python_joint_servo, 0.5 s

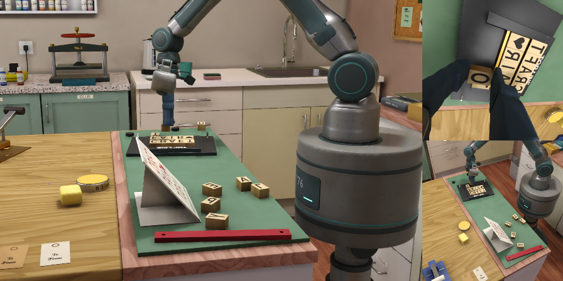R joints 39 34 100 13 51 -34, 480 -307 83, 5 19 -98, 23 95 19, 38. Torso joints 221. Base. Camera 817 1267 429, -28 -93 -24, -96 29 0
arm.servo_j([0.682, 0.600, 1.739, 0.232, 0.890, -0.596])
arm.gripper.move(0.038)
torso.move(0.221)
base.move(0.000, 0.000, 0.000)

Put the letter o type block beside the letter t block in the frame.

arm.servo_j([0.681, 0.605, 1.735, 0.232, 0.891, -0.597])
arm.gripper.move(0.033)
